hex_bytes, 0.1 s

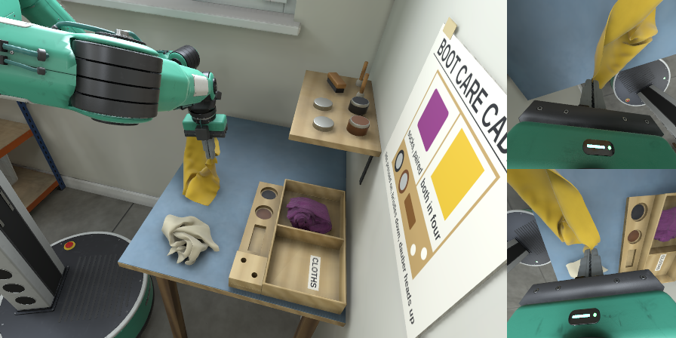R -87 554 679, 11 99 -3, 99 -12 -11, 1. L -158 567 867, 11 99 -2, -68 6 -73, 2. Base. Camera 731, 5 66 75, 100 -7 0

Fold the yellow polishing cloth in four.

7F17877A17DA80E809FFF7C87EC7AD8098148AFFFF800800800
